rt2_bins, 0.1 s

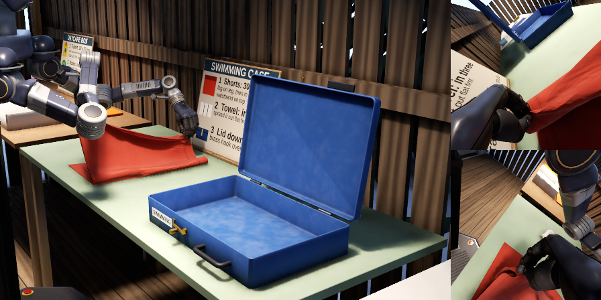R 253 81 237, 5 -7 -100, -49 87 -9, 0, tips 14 54 118, 23 46 122, 4 59 126, -13 50 122, -28 52 109. L 621 274 103, 8 -10 -99, -58 81 -13, 0, tips 17 -50 119, 22 -61 126, 4 -55 125, -12 -51 122, -28 -52 109. Base. Camera 793 -2045 716, 0 96 -28, 100 0 -1

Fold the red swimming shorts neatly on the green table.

0 123 136 121 125 126 130 255 128 128 128 128 128 128 128 128 128 128 128 128 128 128 128 127 131 125 124 125 128 255 128 128 128 128 128 128 128 128 128 128 128 128 128 128 128 128 128 128
